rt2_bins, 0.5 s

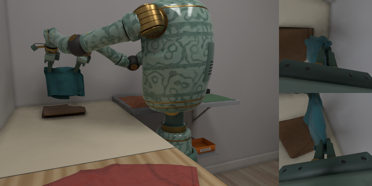R 585 9 1041, 62 -15 -77, 45 -74 50, 8. L 703 89 1044, 44 -30 -85, 46 -74 50, 7. Base. Camera -248 1047 1125, 38 -91 -17, -92 -39 0

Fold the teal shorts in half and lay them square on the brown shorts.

0 151 114 122 103 121 149 242 143 124 121 101 119 150 245 128 128 128
